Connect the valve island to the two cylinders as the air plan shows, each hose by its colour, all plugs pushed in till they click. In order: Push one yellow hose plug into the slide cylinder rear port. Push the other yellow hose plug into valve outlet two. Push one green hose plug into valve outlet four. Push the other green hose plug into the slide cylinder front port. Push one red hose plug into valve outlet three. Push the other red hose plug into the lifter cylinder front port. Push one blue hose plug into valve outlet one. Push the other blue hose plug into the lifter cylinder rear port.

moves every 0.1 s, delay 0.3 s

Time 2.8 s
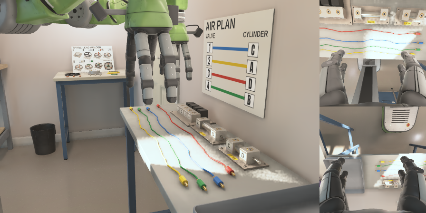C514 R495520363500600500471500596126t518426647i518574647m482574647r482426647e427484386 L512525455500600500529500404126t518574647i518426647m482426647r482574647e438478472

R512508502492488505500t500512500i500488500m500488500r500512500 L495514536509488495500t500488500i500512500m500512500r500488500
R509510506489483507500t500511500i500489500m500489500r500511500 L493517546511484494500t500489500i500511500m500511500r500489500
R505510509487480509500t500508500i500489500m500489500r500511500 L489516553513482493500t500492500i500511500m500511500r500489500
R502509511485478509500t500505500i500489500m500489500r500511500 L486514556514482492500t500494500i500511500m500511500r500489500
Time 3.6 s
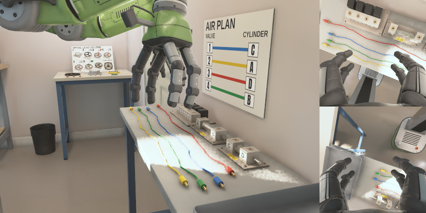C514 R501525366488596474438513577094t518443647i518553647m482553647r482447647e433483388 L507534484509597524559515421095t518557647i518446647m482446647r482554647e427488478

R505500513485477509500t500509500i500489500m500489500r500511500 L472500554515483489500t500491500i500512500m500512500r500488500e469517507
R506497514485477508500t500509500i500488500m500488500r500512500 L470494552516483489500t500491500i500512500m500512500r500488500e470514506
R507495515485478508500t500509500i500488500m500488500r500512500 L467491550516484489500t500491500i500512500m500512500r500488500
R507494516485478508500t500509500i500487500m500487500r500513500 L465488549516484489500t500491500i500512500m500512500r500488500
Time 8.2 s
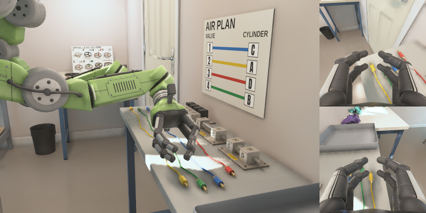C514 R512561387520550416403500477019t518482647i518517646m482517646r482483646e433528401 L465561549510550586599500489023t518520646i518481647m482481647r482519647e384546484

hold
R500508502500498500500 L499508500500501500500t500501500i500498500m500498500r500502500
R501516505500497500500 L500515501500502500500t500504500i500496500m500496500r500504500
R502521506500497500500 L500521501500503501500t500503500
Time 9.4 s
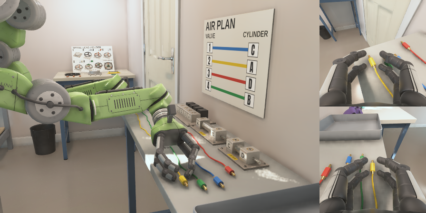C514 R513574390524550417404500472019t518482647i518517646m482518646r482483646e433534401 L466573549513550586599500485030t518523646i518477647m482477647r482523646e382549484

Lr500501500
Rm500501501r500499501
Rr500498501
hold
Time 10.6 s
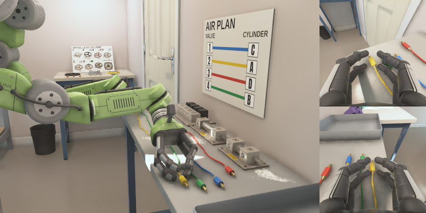C514 R512573390524550417404500472006t518489647i518511647m482517647r482487647e433534401 L465574549513550586599500484016t518516646i518484647m482479647r482520647e382549484

Rt500505500i500495500m500493499r500506500 Lt500495500i500505500m500506499r500495500
Rt500506499i500493499m500493499r500506499 Lt500495500i500505500m500507499r500495500
Rt500506499m500496499r500502499 Lt500496500i500506500r500495500
Rt500510495i500485493m500485494r500513494 Lm500507499r500495500
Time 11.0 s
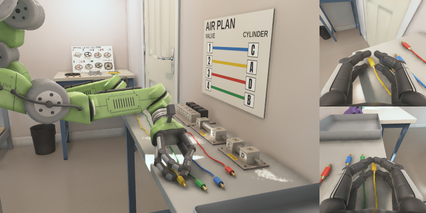C514 R512573390524550417404500472000t518494647i518507648m482515647r482493647e433534401 L465573549513550586599500485004t518509646i518490647m482481647r482514647e382549484

Rt500522488i500469481m500468484r500528483 Lm500506500r500494500
Rt500532477i500455464m500455469r500541468 Lt500496498i500506497m500505498r500496498
Rt500534474i500452458m500451464r500543462 L500504500i500507496m500506497r500495497
Ri500452459
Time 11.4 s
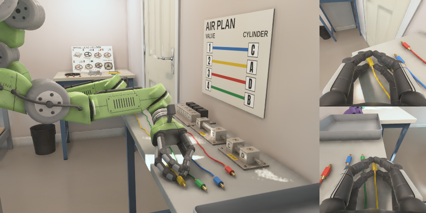C514 R513573390524550417404500472000t518496648i518507648m482515647r482497646e433534401 L465573549513550586599500484000t518506647i518493648m482484647r482511647e382549484

Rr500543462 Lt500496498i500506497
hold
hold
Lt500497498
hold
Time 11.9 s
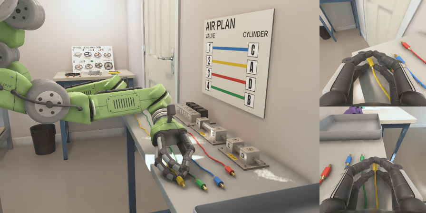C514 R513573390524550417404500472000t518498646i518507648m482514647r482497646e433534401 L465574549513550586599500484000t518506646i518494647m482484646r482510646e382549484

Li500505497
Li500505498
hold
Lt500497499
Li500505498
hold
hold
hold
hold
hold
Lt500498499i500504498
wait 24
R500500501 L501498499499499500500t500498498
R501490503502501499500 L503487498498498499500
R502477510506504497500 L507474497494494494500
R503467521515510493500 L512467494488486488500t500498499i500503498
R505466531522515490500 L517467492482480483500
R507470538525518489500 L521472490479478481500
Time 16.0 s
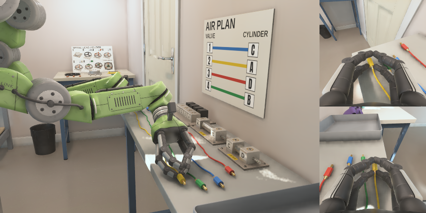C514 R513571391524551417404501473000t518498646i518507648m482514647r482497646e433533401 L467570549512551585599499487000t518507646i518494646m482485646r482510646e383549484

R508476543526519489500 L524478488478477480500
R508481546527519489500 L526482487478476480500
R508486548528518489500 L526485487478476479500
R508489549528518488500e515492509 L526488486478476479500
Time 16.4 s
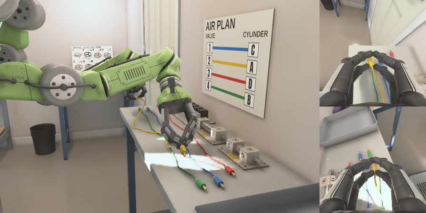C514 R515559405516572432402520498000t518498646i518507648m482514647r482497646e440525406 L474558545505570572595474518000t518507645i518494646m482485646r482510646e398544486

R508491549527519488500e511495508 L526492485478477480500
R509493551527519489500 L528494485478477480500m500501500
R510496552528518489500 L529496484478477479500t500501501i500500501m500500502r500500502
R511497553528518488500 L530497484478477479500t500500501m500501502r500499502
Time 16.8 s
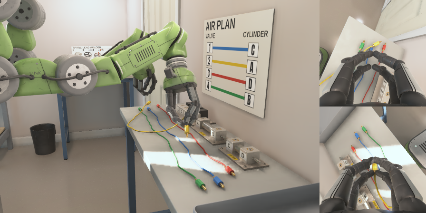C514 R519554427515591460410529533000t518498646i518507648m482514647r482497646e447520411 L486553539508587549571461559000t518507645i518494646m482490645r482506645e414537491

R511501553528518488500e504522507 L531500483478477479500m500502502e509504507
R513502554528518488500 L532502483479477479500t500498500m500504500r500498500
R514504553528518488500 L533504483479477479500m500506500
R515507549525517488500 L533507484480479480500t500491495i500515492m500516492r500484492
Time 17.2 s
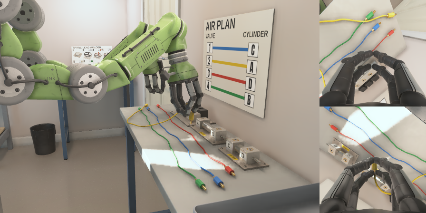C514 R524553450524597492428524565000t518498646i518507648m482513647r482497646e452526415 L499553531523594524534469589000t518508647i518493647m482490647r482506647e424536496

R515509541520513491500 L531509487484483484500t500478486i500533478m500533478r500467478
R513509529513507494500 L526509491490489489500t500474481i500538470m500538470r500460469
R510507517507503497500 L519508494495495494500t500481488i500530480m500529480r500469479
R506505507 L510505497t500489493i500521488m500520488r500478487
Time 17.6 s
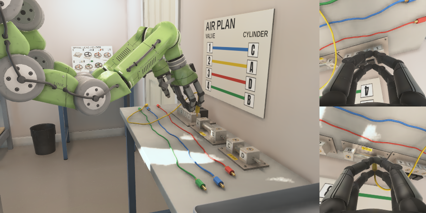C514 R531555472540590517450506586000t518498646i518507648m482513647r482497646e452535419 L514555524543590508497493600000t518505646i518494646m482494646r482505646e427541498

L503502499t500496497i500511494m500510494r500488493
R500500499501500499500 L500501499t500502500i500501500m500501499r500498499
Lt500502500i500500499m500501499r500499499
Li500500499
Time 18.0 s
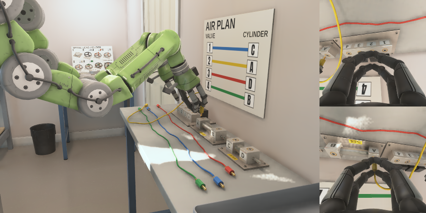C514 R535558479544587522454500589000t518498646i518507648m482513647r482497647e453537421 L522557523549587505490500599000t518505645i518495645m482494646r482504646e429543498

Li500501499
Rr500544461 Lt500487493i500517490m500519489r500481488
Lt500476484i500533476m500534475r500466474
Lt500474482i500535471m500537470r500463469
Lt500508500i500500498m500537470r500463469
Lt500519503i500484503m500538471r500463470
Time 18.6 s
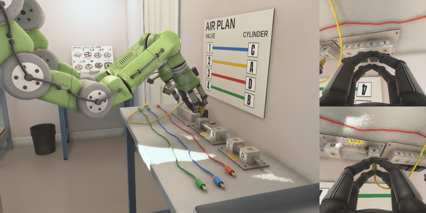C514 R535558479544587523454500589000t518498646i518507648m482513647r482496647e453537421 L522558523549587505490500599000t518506643i518496644m482493644r482503644e428543498

Lt500516503r500462470
Li500483504
Lt500502501m500539471
Li500496501
Lt500499500i500499500r500461470
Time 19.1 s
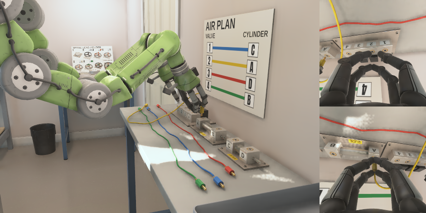C514 R535558479544587523454500589000t518498646i518507648m482513647r482496647e453537421 L522558523549587505490500599019t518521646i518486645m482494644r482503644e428543498

Lt500499500
hold
Li500501500m500540471
hold
Lt500499500r500461469
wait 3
Rt500527481i500457466
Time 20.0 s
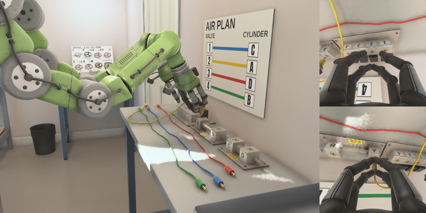C514 R535558479544587523454500589000t518498646i518507648m482513647r482496647e453537421 L522558523549587505490500599026t518521646i518479647m482494645r482503644e428543498

Rt500495498i500494495
Rt500484500i500508499
Rt500483500
Ri500511500
Ri500511500
hold
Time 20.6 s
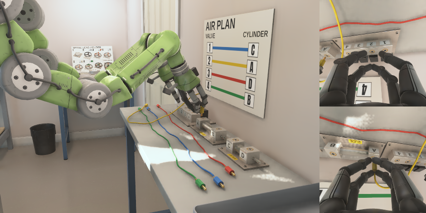C514 R535558479544587523454500589005t518487646i518508646m482513647r482496647e453537421 L522558523549587505490500599026t518521646i518479647m482494645r482503644e428543498

hold
hold
R500502498501500496500
R500505496502500492500
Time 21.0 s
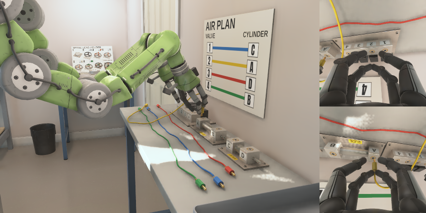C514 R535558479544587523454500589026t518479646i518521646m482513647r482496647e453537421 L522558523549587505490500599026t518521646i518479647m482494645r482503644e428543498

R499506497502500494500
R500505498
R501504500
R502503501
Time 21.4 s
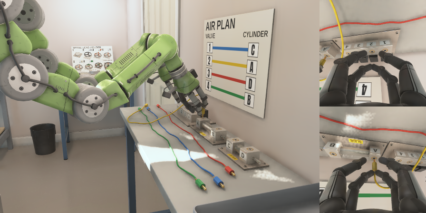C514 R535559478550583524454502589027t518479646i518521646m482513647r482496647e451540419 L522558523549587505490500599026t518521646i518479647m482494645r482503644e428543498

R501503500
R499504499
hold
hold
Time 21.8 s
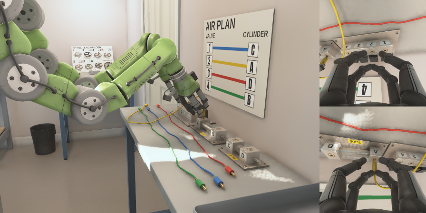C514 R536561479550583525454501589027t518479646i518521646m482513647r482496647e450541418 L522558523549587505490500599026t518521646i518479647m482494645r482503644e428543498

hold
R499506499
R498510499
R498514499
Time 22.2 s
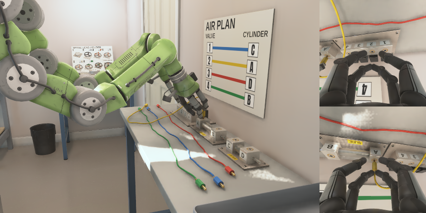C514 R536561478551582525454501589027t518479646i518521646m482513647r482496647e449541418 L522558523549587505490500599026t518521646i518479647m482494645r482503644e428543498

R499516499
R499519499
R500521499
R500519499
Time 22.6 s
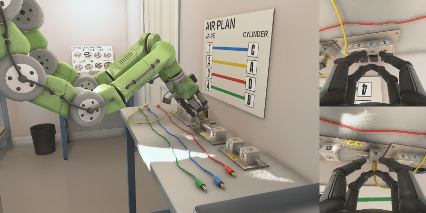C514 R536563478552582526454501589027t518479646i518521646m482513647r482496647e449542418 L522557523549587505490500599026t518521646i518479647m482494645r482503644e428543498

R500522499
hold
hold
R500514499
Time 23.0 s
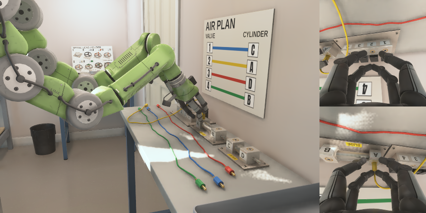C514 R536564478553581527454501589027t518479646i518521646m482513647r482496647e448543417 L521557522549587505490500599026t518521646i518479647m482494645r482503644e429543498

R499507499
R499502499
R498498499
R498498499
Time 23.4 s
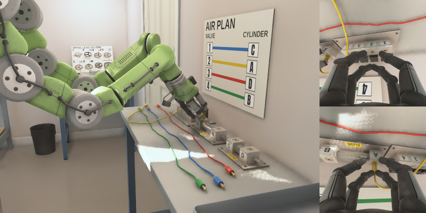C514 R536564478552581526454501589027t518479646i518521646m482513647r482496647e448543417 L522558523549587505490500599026t518521646i518479647m482494645r482503644e429543498

hold
hold
hold
hold
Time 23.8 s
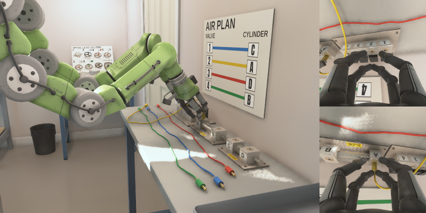C514 R536564478550583525454501589027t518479646i518521646m482513647r482496647e449542418 L522558523549587505490500599026t518521646i518479647m482494645r482503644e429543498

L488496500502502501500t500497500i500503500m500523486r500477485
L477492503505505504500m500487502r500517502
Re501499500 L469489508511512509500m500486502r500517502e498498501
L467489513518519514500r500516502
L469491518522523518500m500493501r500508501
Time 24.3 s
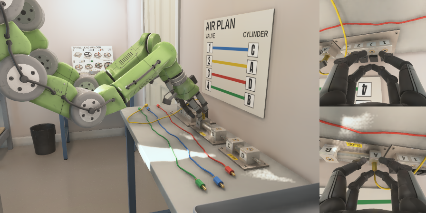C514 R536564478550583525454501589027t518479646i518521646m482513647r482496647e449542418 L520557523549587506491499600025t518520646i518479647m482494645r482503644e428543498

L471493520523524520500m500498500
L474494521523525520500r500500501
L476495521523525520500m500501500r500499500
L479497522523525520500
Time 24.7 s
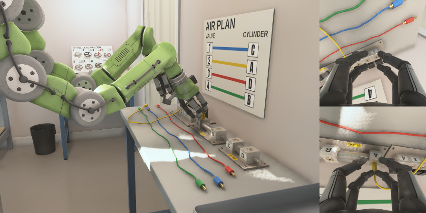C514 R536564478550583525454501589027t518479646i518521646m482513647r482496647e449542418 L507553529536592516517477596020t518518646i518482647m482481647r482519646e426541498

L480498522524525520500
L481499521524525519500m500501500r500499500
L482501520524525519500
L483503520524524519500
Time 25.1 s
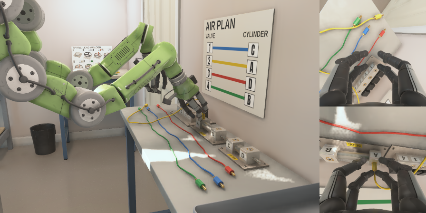C514 R536564478550583525454501589027t518479646i518521646m482513647r482496647e449542418 L497552539519591537557459571020t518518646i518482647m482481647r482519647e423537496

L484505520524524519500
L485508519524525519500
L486510518523525518500
L487513516522523517500
